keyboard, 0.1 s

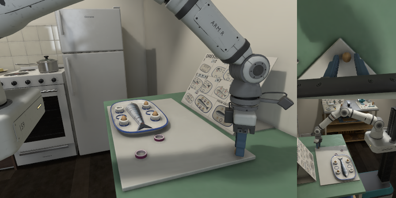R 245 291 448, 1 100 1, -39 1 -92, 35. Camera 327, -1 29 96, 100 4 0

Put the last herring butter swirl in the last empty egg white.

> x15
